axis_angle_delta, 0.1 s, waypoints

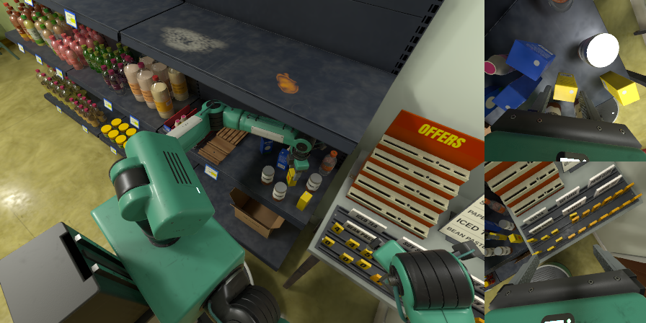R 357 -410 371, 41 -9 -91, -21 -98 0, 110. L 599 -18 86, 0 0 -100, -61 -79 0, 56. Base. Camera 39 -248 916, 43 41 -81, 71 -70 2

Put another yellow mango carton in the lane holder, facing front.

right position: 0.0 0.1 0.0; rotation: 0.32 0.93 0.21 0.8
left position: 0.0 -0.1 0.1; rotation: -0.57 -0.61 -0.54 0.3; gripper: 3.9
base: 0.0 0.0 0.0
